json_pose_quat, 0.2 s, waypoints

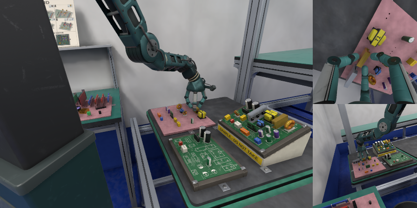R 525 -178 -7, 0 0 -100, -62 78 0, 34, tips 0 -25 152, 22 13 153, -22 13 152. Base. Camera -208 -304 334, 83 40 -40, 41 -91 -6
{"arm": {"position": [0.525, -0.178, -0.007], "rotation": [0.002, 0.331, -0.944, 0.000], "gripper": 0.034, "thumb": [0.000, -0.025, 0.152], "index": [0.022, 0.013, 0.153], "middle": [-0.022, 0.013, 0.152]}, "base": [0.000, 0.000, 0.000]}

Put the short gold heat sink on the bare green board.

{"arm": {"position": [0.525, -0.179, -0.009], "thumb": [0.000, -0.024, 0.152]}, "base": [0.000, 0.000, 0.001]}
